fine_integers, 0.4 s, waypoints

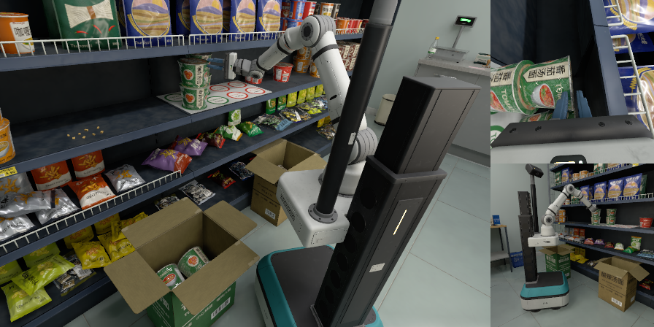R 699 387 1051, 44 90 1, 0 -1 100, 16. Base. Camera -624 585 1330, 81 -25 -52, -25 -96 8
69916,38702,105051,4514,19618,19785,1643,0,0,0

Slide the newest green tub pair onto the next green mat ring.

69235,37555,104588,4513,19615,19770,1643,-3,2,1
